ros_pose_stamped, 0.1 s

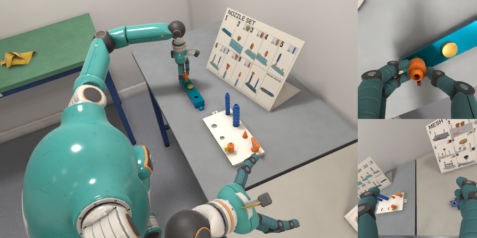R 387 -320 329, 83 25 -50, 2 -91 -42, 126, tips 0 -75 146, 12 74 147, -12 74 147. L 469 462 67, 0 0 -100, -52 -85 0, 22, tips 0 20 145, 12 -19 146, -12 -17 146. Base. Camera 175 -558 885, 15 68 -72, 92 -36 -14
right_pose: {position: {x: 0.3872, y: -0.3196, z: 0.3292}, orientation: {x: -0.860, y: 0.093, z: -0.463, w: 0.195}}
right_gripper: {position: 0.1261}
right_thumb: {thumb_x: 0.0000, thumb_y: -0.0749, thumb_z: 0.1456}
right_index: {index_x: 0.0115, index_y: 0.0736, index_z: 0.1467}
right_middle: {middle_x: -0.0115, middle_y: 0.0736, middle_z: 0.1467}
left_pose: {position: {x: 0.4690, y: 0.4616, z: 0.0670}, orientation: {x: -0.963, y: 0.270, z: 0.000, w: 0.001}}
left_gripper: {position: 0.0217}
left_thumb: {thumb_x: 0.0000, thumb_y: 0.0205, thumb_z: 0.1450}
left_index: {index_x: 0.0115, index_y: -0.0194, index_z: 0.1462}
left_middle: {middle_x: -0.0115, middle_y: -0.0173, middle_z: 0.1460}
base: {forward: 0.0000, left: 0.0000, turn_left: 0.000}

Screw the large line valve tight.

right_pose: {position: {x: 0.3875, y: -0.3195, z: 0.3290}, orientation: {x: -0.860, y: 0.093, z: -0.462, w: 0.195}}
left_pose: {position: {x: 0.4698, y: 0.4622, z: 0.0680}, orientation: {x: -0.875, y: 0.483, z: 0.000, w: 0.001}}
left_gripper: {position: 0.0069}
left_thumb: {thumb_x: 0.0000, thumb_y: -0.0013, thumb_z: 0.1351}
left_index: {index_x: 0.0115, index_y: -0.0018, index_z: 0.1394}
left_middle: {middle_x: -0.0115, middle_y: -0.0006, middle_z: 0.1392}
base: {forward: -0.0002, left: 0.0001, turn_left: 0.000}
